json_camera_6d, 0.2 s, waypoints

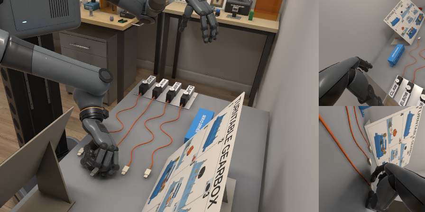R -169 174 732, -33 94 -8, 81 24 -54, 12, tips 17 26 107, 26 66 109, 6 44 75, -13 40 67. L 123 -253 984, -8 83 55, -71 -43 56, 96, tips 17 13 122, 29 -106 123, 6 -107 125, -18 -107 121. Base. Camera 564, 8 -83 -55
{"right": {"position": [-0.169, 0.174, 0.732], "rotation": [0.489, 0.244, 0.838, 0.808, 0.237, -0.540], "gripper": 0.012, "thumb": [0.017, 0.026, 0.107], "index": [0.026, 0.066, 0.109], "middle": [0.006, 0.044, 0.075], "ring": [-0.013, 0.040, 0.067]}, "left": {"position": [0.123, -0.253, 0.984], "rotation": [-0.703, 0.343, -0.623, -0.707, -0.435, 0.558], "gripper": 0.096, "thumb": [0.017, 0.013, 0.122], "index": [0.029, -0.106, 0.123], "middle": [0.006, -0.107, 0.125], "ring": [-0.018, -0.107, 0.121]}, "base": [0.000, 0.000, 0.000]}

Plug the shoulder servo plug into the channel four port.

{"right": {"position": [-0.169, 0.174, 0.732], "rotation": [0.494, 0.243, 0.835, 0.804, 0.238, -0.545], "gripper": 0.004, "thumb": [0.017, 0.031, 0.108], "index": [0.025, 0.059, 0.109], "middle": [0.006, 0.044, 0.075], "ring": [-0.013, 0.040, 0.067]}, "left": {"position": [0.123, -0.252, 0.984], "rotation": [-0.703, 0.343, -0.623, -0.707, -0.435, 0.558], "gripper": 0.096, "thumb": [0.017, 0.013, 0.122], "index": [0.029, -0.106, 0.123], "middle": [0.006, -0.107, 0.125], "ring": [-0.018, -0.107, 0.121]}, "base": [0.000, 0.000, 0.000]}
